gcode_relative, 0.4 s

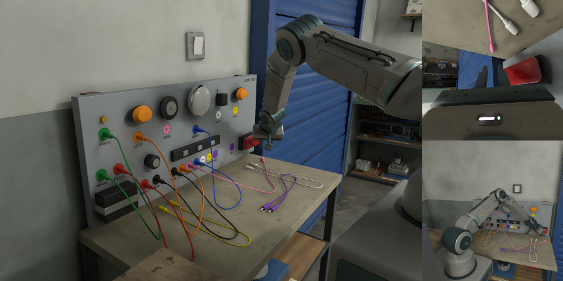R 712 -361 81, 48 -51 -71, 73 68 0, 23. Base. Camera 8 620 453, 69 -66 -29, -69 -72 0

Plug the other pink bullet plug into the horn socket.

G91 G1 X5.2 Y-5.9 Z-17.7 A0.0 B-0.2 C0.5 S19.5
